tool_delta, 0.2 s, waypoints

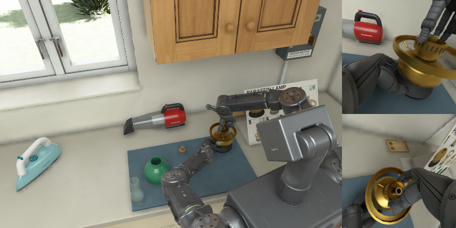R 224 900 963, -17 97 -19, 63 26 73, 52, tips 13 7 105, 20 71 106, 5 71 105, -8 36 47, -18 35 43. L 187 998 941, 67 64 38, 49 1 -87, 33, tips 16 -8 104, 15 -71 105, 6 -37 60, -9 -34 54, -18 -34 49. Base. Camera 1030, -3 63 77, 100 5 0

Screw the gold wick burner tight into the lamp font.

R500500503501489465501t500500500i500502500m500502500r500499500l500500500 L496500505500499499498t497499500i498501500m500500500r500500500l500500500 B500500500
